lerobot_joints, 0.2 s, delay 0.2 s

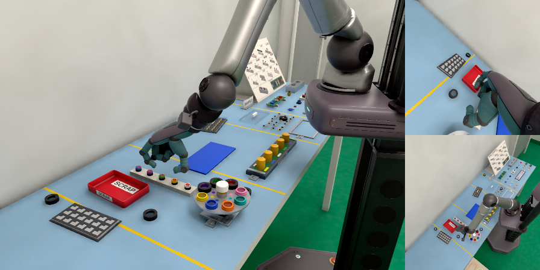R joints -37 45 10 102 95 -36 -52, 496 311 123, 4 4 -100, 98 -18 3, 29, tips 16 17 107, 16 77 107, 6 44 74, -10 40 66, -22 39 60. Torso joints 757. Base. Camera 278 955 517, 18 -90 -41, -98 -19 0
{"j1.pos": -36.5, "j2.pos": 45.3, "j3.pos": 10.3, "j4.pos": 102.2, "j5.pos": 94.9, "j6.pos": -35.8, "j7.pos": -52.2, "grip.pos": 30, "thumb_x.pos": 15.7, "thumb_y.pos": 16.7, "thumb_z.pos": 106.6, "index_x.pos": 16.3, "index_y.pos": 77.1, "index_z.pos": 107.4, "middle_x.pos": 6.1, "middle_y.pos": 43.6, "middle_z.pos": 73.9, "ring_x.pos": -9.6, "ring_y.pos": 40.3, "ring_z.pos": 66.0, "little_x.pos": -21.6, "little_y.pos": 39.0, "little_z.pos": 59.8, "t1.pos": 756.5, "forward.pos": 0.0, "left.pos": 0.0, "turn_left.pos": 0.0}

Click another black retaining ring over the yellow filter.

{"j1.pos": -33.7, "j2.pos": 56.1, "j3.pos": 7.7, "j4.pos": 94.3, "j5.pos": 73.6, "j6.pos": -23.5, "j7.pos": -53.4, "grip.pos": 30, "thumb_x.pos": 15.7, "thumb_y.pos": 17.0, "thumb_z.pos": 105.7, "index_x.pos": 16.0, "index_y.pos": 77.2, "index_z.pos": 108.2, "middle_x.pos": 6.2, "middle_y.pos": 43.8, "middle_z.pos": 73.5, "ring_x.pos": -9.7, "ring_y.pos": 40.3, "ring_z.pos": 66.1, "little_x.pos": -21.5, "little_y.pos": 39.0, "little_z.pos": 59.9, "t1.pos": 756.6, "forward.pos": -0.1, "left.pos": 0.0, "turn_left.pos": 0.0}
